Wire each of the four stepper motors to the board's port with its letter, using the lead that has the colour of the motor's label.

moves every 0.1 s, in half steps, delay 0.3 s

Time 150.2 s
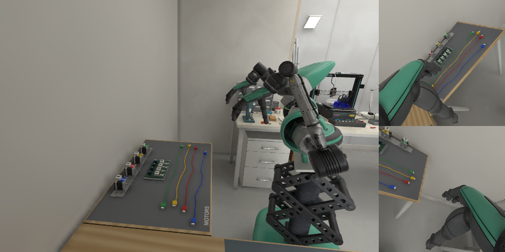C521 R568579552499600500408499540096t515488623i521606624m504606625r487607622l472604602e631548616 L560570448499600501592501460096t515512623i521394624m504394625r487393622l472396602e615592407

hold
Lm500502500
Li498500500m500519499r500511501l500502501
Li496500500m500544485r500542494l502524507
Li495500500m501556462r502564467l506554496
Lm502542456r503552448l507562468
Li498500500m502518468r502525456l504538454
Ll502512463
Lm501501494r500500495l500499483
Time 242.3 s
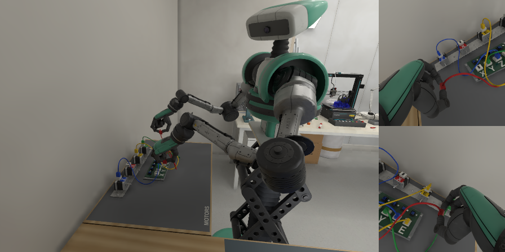C521 R460610504497598480400498507005t518533606i518560608m507545563r490543556l478542551e558592552 L475612433500598518600501492004t518467606i518440608m507455563r490457556l478458551e552566353

R428518431462502505500e462490451 L470538548536498498500t501491496i502510495
R430526430466500504500e453476468 L470550548534500498500
R433534436474500502500e449466483 L470556546533500499500
R446544447484502502500e452464489 L477560540522500499500
R460548460e462472480 L481558531512498499500
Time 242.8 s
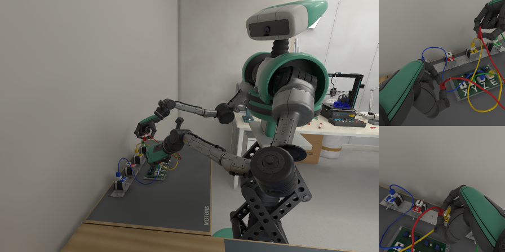C521 R442612486495586448400498508004t518533606i518560608m507545563r490543556l478542551e549592539 L468619446502588548600501493004t518467606i518440608m507455563r490457556l478458551e551574359

R473542473e476482475 L487546524506500501500
R483536481 L492536516502500501500
R492522492 L496518509t501493496i502508495
Rt500508497i501491496r500501499 L499506502t500496498i501506497r500500499
Rt500505498i501494497m500500499 L500500500t500497498i500505497
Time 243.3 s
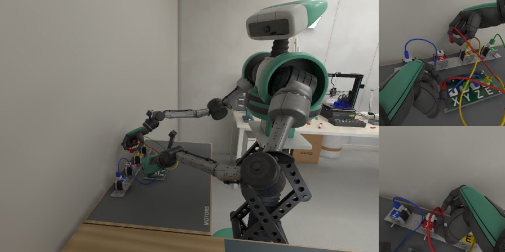C521 R431622474494580440400499508004t518533606i518560608m507545563r490543556l478542551e538584533 L462633455504579561600501492004t518467606i518441608m507455563r490457556l478458551e549582368

R502500500t500504498i501495497 Lt500497499r499500500
Rm500499500 Lr500500501
Rm500500501r500500501 L500500500
R500502492 L501508504
R498504482498500500500 L500516510502502501500
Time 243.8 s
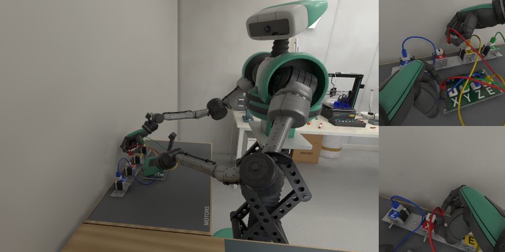C521 R430624474493580440400498508005t518533606i518560608m507545562r490543556l478542551e537583531 L462635456503579561600502493004t518467606i518440608m507455563r490457556l478458551e549584370

R496506476 L502518516505502503500
R496508476498500500500 L500514516505502503500
R496508476 L501510520
R497510478498502500500 L501506522
R499510486 L503502522
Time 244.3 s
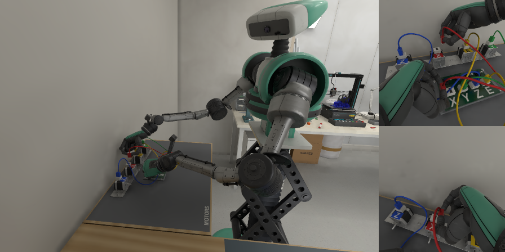C521 R429625470493579439400498508005t518533606i518560608m507545563r490543557l478542551e536583529 L462638458503578562600503492005t518467606i518440608m507455563r490457557l478458551e549585372

R501510494498500500500 L502500518
R500510500 L500500510
R500510500 L501502504
R500508498 L500506500
R500510500 L500510500
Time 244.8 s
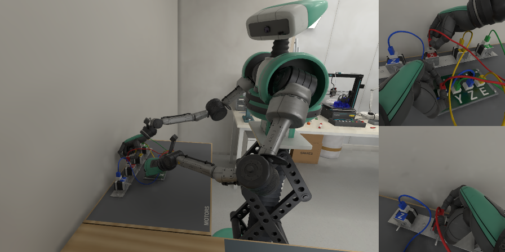C521 R429628466493578438400498509005t518533606i518560608m507545563r490543557l478542551e535582525 L462639463503578563600503491005t518467606i518440608m507455563r490457557l478458551e548587375

R500508500
Rt500506498i501493497 Lt500495498i501506498
Rr500500499 Lt500494497i501507497r500500499
Rt500508497i502492496 Lt500493497i502508497
Rt500511495i502489494 Lt500490495i502511495
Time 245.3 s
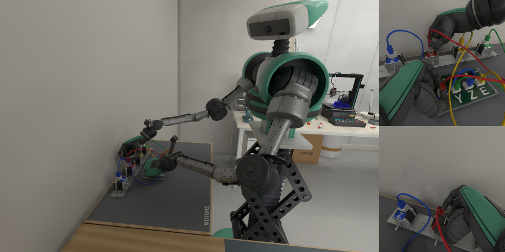C521 R429630466493578438400498509005t518533606i518560608m507545563r490543557l478542551e535582525 L462640463502578563600504491005t518467606i518440608m507455563r490457557l478458551e548588376

R500506500500498500500t502519490i504482489m500499501r500500501l501499501 L502506501500504500500t501482490i503518489m500500501r500500501l501501501
R500506500500494500500t503525485i505477484 L502506501500508500500t503475484i505523483
R500508500500492500500t503525484m500500499 L500508500500510498500i505524483
R500508500500492500500r500500499l500501499 L500508500500510498500m500500499r500500499l500499500
R501510498i505476483 L502512500
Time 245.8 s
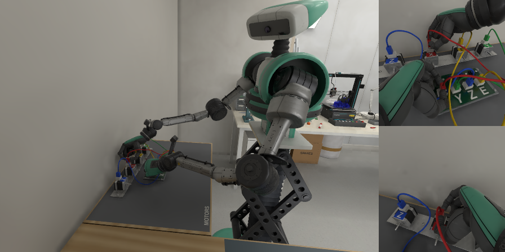C521 R429630466493578438400497508004t518533606i518560608m507545564r490543557l478541551e535582525 L462640463503578563599504490004t518467606i519441608m507455563r490457556l478459551e548587376

R501512498 L502514501l500499499
R501514498501498498500 L502516501
R501518498 L502518501
R501520496 L504520501
R503522497 L504520501
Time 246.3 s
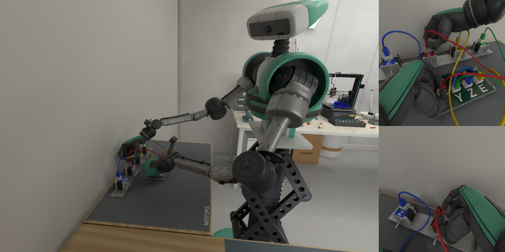C521 R429630466495578438400497504004t519533606i519560608m507545563r490543556l478542551e534581524 L462640463506578563599504485004t519467606i518441608m507455563r490457556l478458551e545585375

L502518501
hold
hold
R502508500
hold
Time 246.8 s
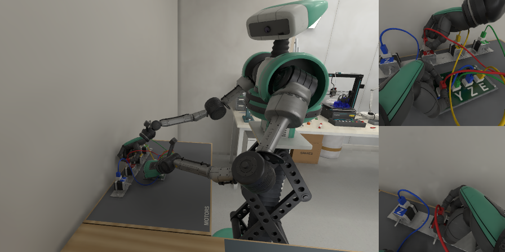C521 R429632466496578438400498503004t520533606i519560608m507545563r490543556l478542551e533581524 L462642463507578563599504485004t520467606i518441608m507455563r490457556l478458551e545585375

hold
hold
L504508499502500500500
R502510500 L504510499504500501500
R502512500 L503512497506500501500
hold
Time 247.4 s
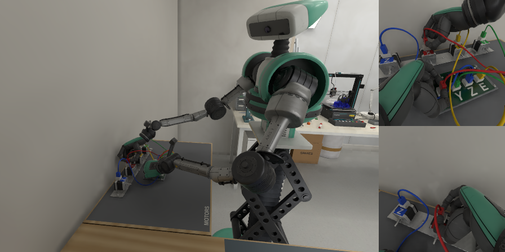C521 R429632466496578438400498503004t520533606i519560608m507545563r490543556l478542551e533581523 L462642463507578563599504485004t520467607i518441608m507455563r490457556l478458551e545585376

R502514500 L504514499502502500500e495494497
R502516500 L504516499e495496497
Le498498500
hold
hold
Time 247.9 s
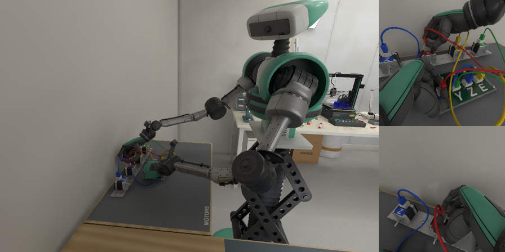C521 R429632466496578438400497503004t520533606i519560608m507545563r490543556l478542551e533580523 L462642463505575566599507484004t521467606i518441608m507455563r490457556l478458551e545585375

hold
hold
hold
R504512499 L502506501
R504508499t500520488i503481488 L502502500t501475484
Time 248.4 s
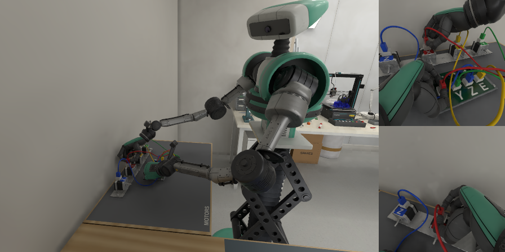C521 R429632466496578438400497503004t520533606i519560608m507545563r490543556l478542551e533580523 L462643463506575566599506484003t520466606i518440608m507455563r490457556l478458551e544584375

R504506499t500507497i501493497 Lt500481489i504518488m500500502r500501502l500501501
R504504501t500499500i500500501 L502500500t499494498i501505496m500501507r500501503l501502505
R504502501t500498500i500501500 Lt498504500i500495499m500500508r500502508l501502507
Rt500497500i500502500 L500498500t498506500i499494499m499499507r500501505l501502506
R502500500t500497500i500502499 L500496500t498507501i499494500m500500502l500501504
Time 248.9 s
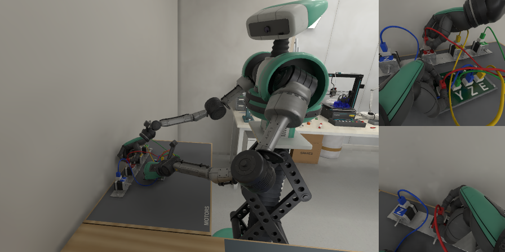C521 R429632466496578438400498503004t520533606i519560608m507545563r490543556l478542551e533581524 L462643463506575566599506484003t520466607i518440608m507456564r490458557l478459551e544584375

R500494498t500496500i499504500 L500490500500498498500t499504500m500500502r500500502
R500484498t500498500 L500482502495496497500t500501500i500499501m500500502l500500502
R500474498m500499502r500499502l500499501 L502472501493494496500i500501500m500501503r500500502
R501472498t499500500m500499506l500498504 L501466504491492496500t500499500i500501500r500500502
R501474498t498500500r500498506l501497504 L500468502491492496500
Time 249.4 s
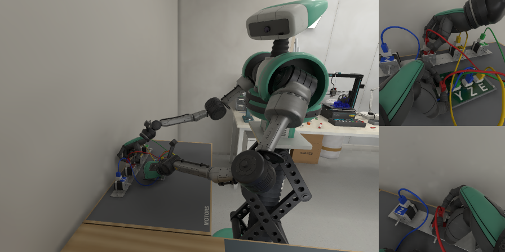C521 R429631466497578438400498503011t520529606i518564608m507545563r490543556l478542551e534581524 L462642463506576565599505485013t517473607i517434607m507456572r490459564l478461559e545584374

R500484500m500500506r500499504l501499505 L500480502
Rm500500506
R500498500r500500502l500500503
Rm500500503r500500502
Rr500500502l500500502
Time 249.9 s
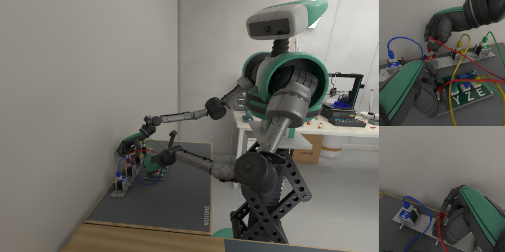C521 R429626465497578438400498503011t518528606i518565608m507544570r490541561l479539556e534581526 L462635463506579561599501490011t517472607i517434608m506457574r490459566l479461560e546585375

Rr500500502
R500502500t500503500i500496500m500500501r500499503l501500501 Lt500497500i500503500
R498506500t499505500i500495500 L500504500t500496500i500505500
R498510499i500494500 L500506500t500496500
Rt500503500i501495500 Lt500497500i500505500
Rt500502500 Li500505500
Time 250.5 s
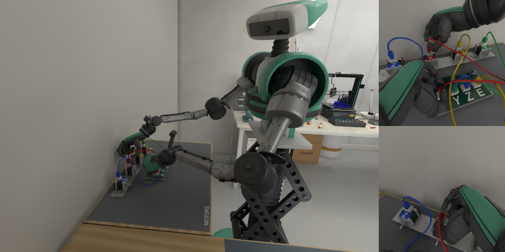C521 R429626465497578438400498503010t518529606i518565608m507544574r490541565l478539559e534581526 L462635463506579561599501490011t517471607i517435608m506457574r490459566l479461560e546585375

R500502500 L502502500t500498500
R500504500t500502500 L502504500t500498500i500502500
R502508500 L500508500t500497500
R502512500t500502499i500495498m500500499r500500499 L498510500t500500499i500502499
R500516500t500505497i501492495m500500497r500500497l500500497 L498510500t501498498i501505498m500500498r500500499l500500498
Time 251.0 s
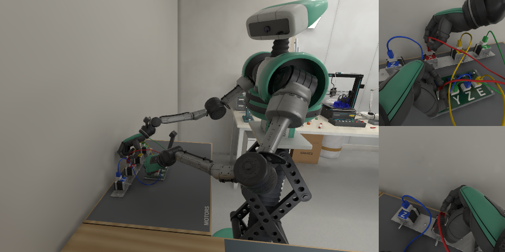C521 R429627465497578438400498503002t518534606i519558608m507544574r490540566l479539559e534581525 L462636463506579561599501490002t517466607i518442608m507457574r490459566l479461560e546586375

R498516500t500507496i502489494 L500510500t500497500i501505500m500499500r499500500l501500500
R500518502t499507497m500500497r500500497 L500512500
R500520502m500500497r500500497l501501498 L500516500t499497501i500503501r500500501l500500501
R500522502m500500497r500500497l501501498 L501520498i500504500
R500526502m500500497r500500497l501501498 L501522498t499497501
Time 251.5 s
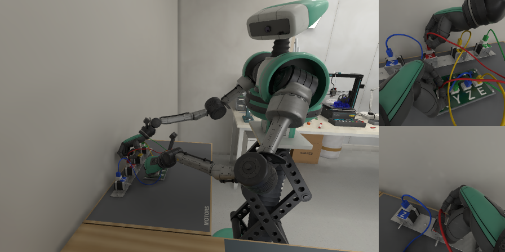C521 R429628465496578438400497503000t520537604i518557608m507544573r490540564l479539558e533580524 L462638464505579561599501490000t518464605i519445607m507457573r490459565l478461559e546586375

R501528504m500500497r500500497l500500498 L501524498t499501500i500501500
R501532504 L502526500t500496498i501504498m500501499r500500499l501500499
R501534504m500500497r500501497l500500498 L502530500t500493496i502507496m500500497r500500497l501500497
R503532503 L501530498t500490496i502509496
Rm500500497l500501498 Lm500500497r500500497l501500497
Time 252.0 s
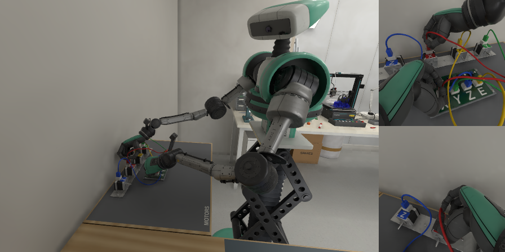C521 R428628465496578437400497503000t521537603i520556608m507544568r490540560l479540554e533580523 L462638464504579562599502490000t519462606i519448608m507456574r490460566l478461560e546586376

L502528500t499491497m500500497r500500497l501500497
R502532501m500501498r499501499 Lm500500497r500500497
Lm500500497r500500497l500500498
Lm500500497r500500497l500500498
R502528501r500502500l500501500 L501528498m500500497l500500498
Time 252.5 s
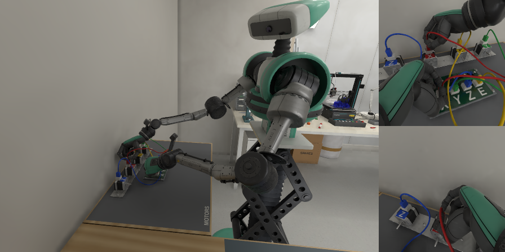C521 R428629465495578437400496503000t522538603i520557608m507544564r491541557l478541551e533579523 L462638464504579562599503490000t519462605i519449606m507456570r490460562l479461556e546586376

R502518501 L501516498m500500497r500499497l500499498
R502506501 L501504498m500500497
R502500500 L501498498m500499498l500499499
R502498500 L500496498i502508495m500499498r499499499l500499499
R502498501 Lt500490495i502509495
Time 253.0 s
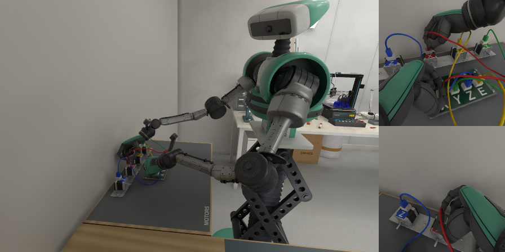C521 R428629465496578438400497503000t522538603i520557608m507545563r490543556l478542551e533580523 L462638464504579561599503490000t519462605i519449607m507456565r491460558l479461553e546586376

Rt499507498i501490495r500500499 L500496500i502509494r499499499l500499499
Rt499507497 Lr500498499
Ri501489494 Lt500491495i502508495
Rt499508496 Lt499494497i501506497
Lt499495497i501505497
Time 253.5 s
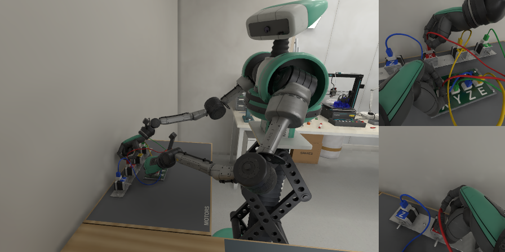C521 R428628465497578438400498503000t520537605i520556608m507545563r490543556l478542551e533580524 L462638463506579561599501490000t519461606i519448608m507455563r490458556l478459551e546586376

L502496500m500500501
Ll500500501
Lr500500501
Lt500495497
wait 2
Rt499506497i497492494m500500501r500500501l501499501 Lt500497498i501503497m500500501r500501501
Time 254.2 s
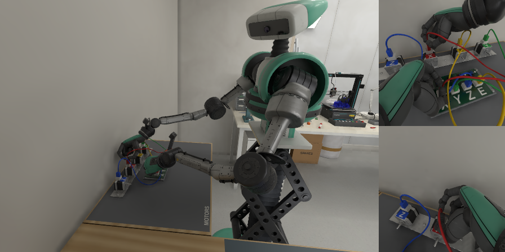C521 R428628465497578438400498503000t520537605i524555609m507545563r490543556l478542551e533580524 L462638463506579561599501490000t518461607i519448609m507455563r490457556l478459551e546586375

Rt498499500i496499497m500499505r500499502l500500502 Lt500502499i500496499m499499503r500502504l500500501
Rt498493502i495507499m500501508r500498506l501497505 Lt499508500i499489499m500503507r500502506l500501504
Rt499491501i498509499m500499510r500498509l500498504 Lt499510501i498488499m500500508r500501504l501502507
Rt499491502i498510500l500499503 Lt500509501i499490500m500500504
Rt499492502i499505500l500500502 Lt500504500i499496500m500500505r500500502
Rt498494502 Lt500501499m500500502
Rt499500500l500500502 Lm500501503r500500502l500500501
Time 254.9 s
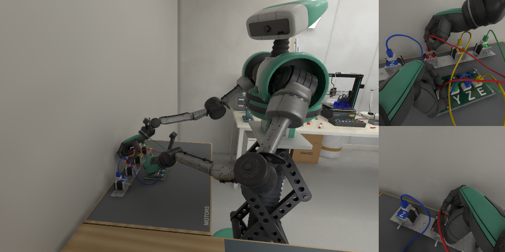C521 R428628465497578438400498503005t519533605i519561608m507545570r490541562l478540555e533580524 L462637464505579561599501490005t517468607i518439607m507457570r490459562l478460555e546586375

Rt500502499 Lr500500502
Rl500500502
R500500500
Rt500501500 L500502500r500501501
R499492506l501499501 L499494494
R502476518 L498480484
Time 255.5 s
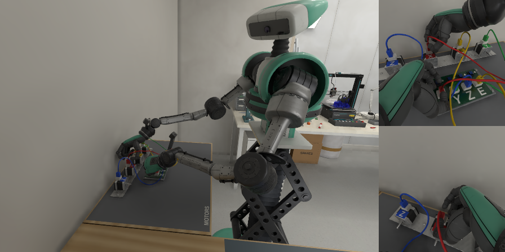C521 R428629465497578438400498503012t517528606i518566608m507543574r490541566l478540559e533580524 L462637463506579561599501490011t517472606i517435608m507457574r490459565l478461559e546586375

R506458534 L499462471
R512444544504500499500 L501450463
R521434553512502499500e513504563 L507438453494500499500
R529432555524504498500 L513426450486498501500
R535432551534504496500 L519420448476498502500
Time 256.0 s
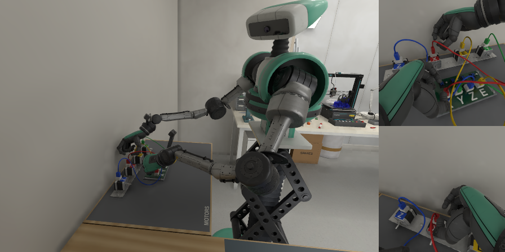C521 R429623470497579438400498503011t517528606i518566608m507543574r490540566l479539560e534581528 L462632459505579561599501490011t517472606i517435608m507457574r490460566l478461559e547584372

R538436547536504496500 L525422451469500501500e498450455
R537442543534504494500 L526426453467500501500e495448462
R534452539530502495500 L525430457470500503500
R526456533522502497500 L522436462474500502500
R521468526516502496500 L521448468478500501500
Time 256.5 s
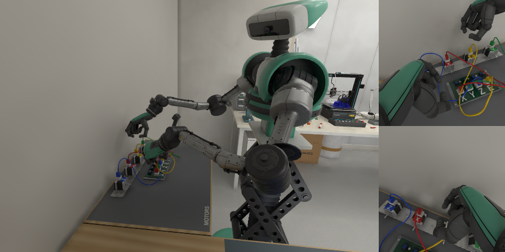C521 R437607484496591460400498507011t517528606i518566608m507543574r490540566l479539560e537581542 L466614446504589546600501491011t517472606i517435608m507457574r490460566l478461559e548574360

R514480515510500498500 L516458474484500500500
L511468479489500498500
L507478486494500499500
hold
hold
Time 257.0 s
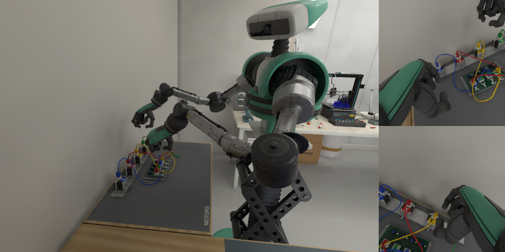C521 R443598491497597474400499508011t517528606i518566608m507543574r490540566l479539560e537577548 L472600436502596527600501492011t517472606i517435608m507457574r490460566l478461559e548564354

hold
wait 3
L500502500
hold
hold
hold
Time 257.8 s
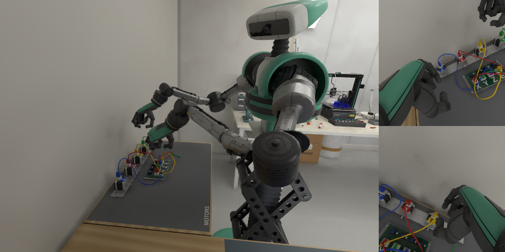C521 R443598491497597474400500508011t517528606i518566608m507543574r490540566l479539560e537577548 L472598435502597526600500492011t517472606i517435608m507457574r490460566l478461559e548562353

hold
hold
hold
hold
hold
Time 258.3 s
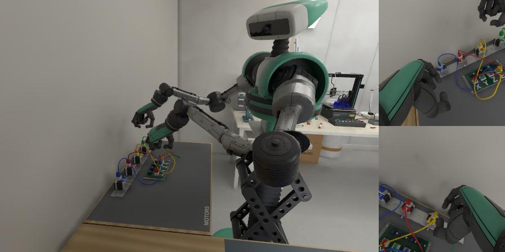C521 R443598491497597474400500508011t517528606i518566608m507543574r490540566l479539560e537577548 L472598435502597526600500492011t517472606i517435608m507457574r490460566l478461559e548563353

hold
hold
hold
hold
hold
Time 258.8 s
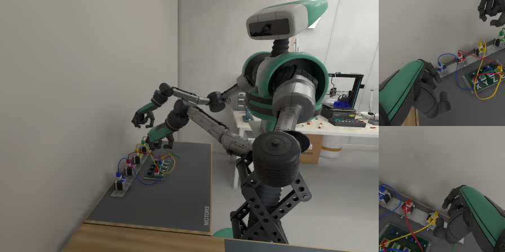C521 R443598491497597474400500508011t517528606i518566608m507543574r490540566l479539560e537577548 L472598435502597526600500492011t517472606i517435608m507457574r490460566l478461559e548563353

done
